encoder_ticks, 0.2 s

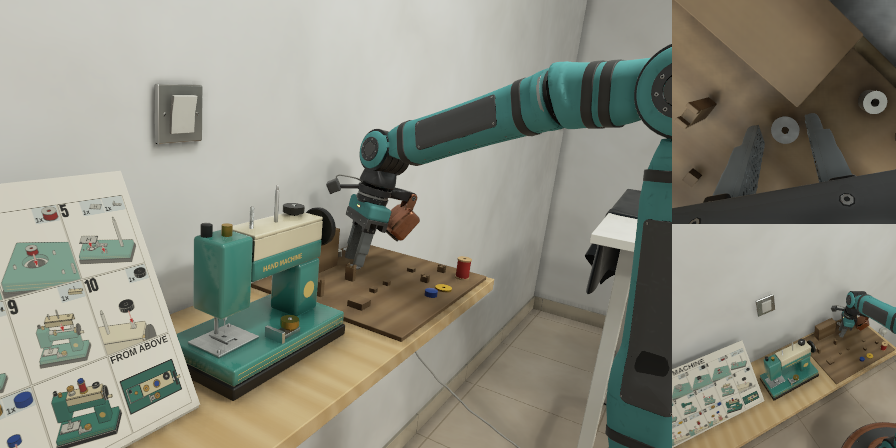R joints 8 -1 112 12 64 107, 646 -42 33, 11 18 -98, 86 -50 0, 38. Base. Camera -19 846 405, 61 -75 -27, -76 -65 7
2143,2041,3327,2190,2776,3264,38,0,0,2048

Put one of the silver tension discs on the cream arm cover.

2142,2044,3335,2191,2765,3262,38,0,0,2048
